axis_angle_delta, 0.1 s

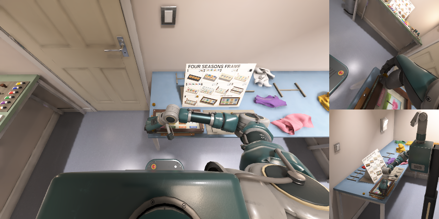R 317 66 833, 0 0 -100, -10 100 0, 7, tips 19 40 122, 23 58 124, 7 67 126, -10 40 59, -21 40 54. Base. Head 0 62. Camera 115 -3 1496, 47 0 -88, 0 -100 0

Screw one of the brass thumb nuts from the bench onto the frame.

position: 0.3 0.1 0.0; rotation: 0.00 0.00 -1.00 24.5; gripper: 0.9; thumb: -0.4 -0.3 0.1; index: 0.1 0.2 0.1; middle: -0.1 -0.5 -0.2; ring: 0.0 0.1 -0.2; little: 0.0 0.1 -0.2
base: 0.0 0.0 0.0
